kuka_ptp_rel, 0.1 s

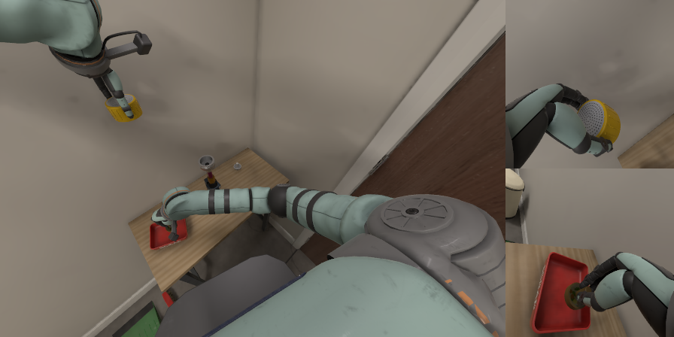R joints 46 7 -60 81 47 -68 37, 416 126 840, 0 0 -100, 60 80 -1, 5, tips 13 30 104, 18 47 106, 3 48 105. L joints 123 46 -95 93 116 -97 121, 523 71 1231, -1 0 -100, -94 -33 1, 51, tips 13 -6 105, 17 -71 105, 4 -70 105. Torso joints 321. Base. Camera 91 -33 1445, 55 -29 -78, -44 -90 2

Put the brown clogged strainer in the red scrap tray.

R: PTP_REL {A1 -0.14, A2 0.03, A3 -0.05, A4 -0.14, A5 -0.13, A6 0.26, A7 -0.17}
R: GRIP(0.0)
R: SET_thumb({thumb_x 0.1, thumb_y -1.7, thumb_z 1.0})
R: SET_index({index_x 0.3, index_y 0.6, index_z 1.0})
L: GRIP(36.0)
L: SET_thumb({thumb_x 0.0, thumb_y -2.1, thumb_z -1.0})
L: SET_index({index_x -0.4, index_y 1.0, index_z -0.1})
L: SET_middle({middle_x -0.6, middle_y 1.8, middle_z -1.0})
